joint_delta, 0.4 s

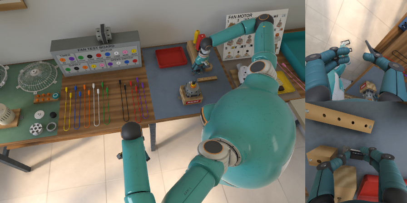R joints 68 93 -72 121 85 -66 -15, 377 -363 31, 1 1 -100, 49 87 1, 24, tips 0 -21 144, 12 17 145, -12 22 146. L joints 84 110 -60 133 -71 84 30, 318 350 203, -1 -1 -100, 97 -26 -1, 28, tips 0 23 129, 12 -22 130, -12 -22 130. Torso joints 453. Base. Camera 103 521 1068, 31 -42 -85, -81 -59 -1

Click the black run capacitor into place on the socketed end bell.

R512513511513518484490484t500506498i500499500m500492498 L500500500500500500500501t500500500i500500500m500500501 B500500500
